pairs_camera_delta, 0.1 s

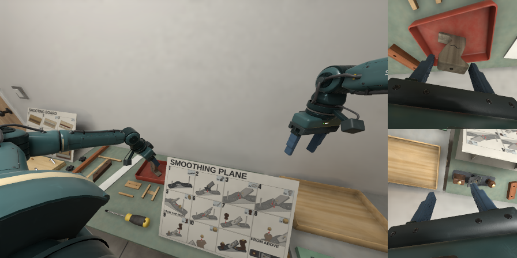R 337 64 409, 1 86 52, -99 9 -13, 71. L -218 167 683, 22 66 72, -78 -33 54, 70. Base. Camera 598, 0 -85 -53

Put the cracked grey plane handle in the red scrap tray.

R: position x=+0 y=+0 z=+0 | L: position x=-6 y=-16 z=-18 rotation rx=+0.1 ry=+0.0 rz=+0.0 | base forward=+0 left=+0 turn_left=+0.0
